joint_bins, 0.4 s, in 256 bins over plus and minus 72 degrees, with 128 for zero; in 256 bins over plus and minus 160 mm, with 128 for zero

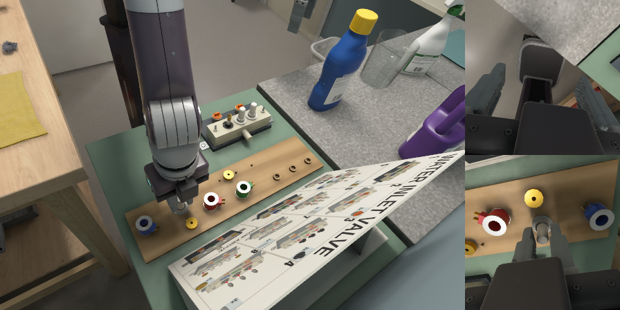R joints 43 58 24 62 0 36 -15, 414 -519 49, -1 1 -100, -47 -88 0, 22. L joints -22 30 14 107 0 29 22, 411 48 186, 0 0 -100, 0 -100 0, 94. Torso joints 837. Base. Camera 580 -714 536, -22 57 -79, 87 49 11

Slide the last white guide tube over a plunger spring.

128 130 128 126 128 127 128 60 128 128 128 128 128 128 128 255 128 128 128 128
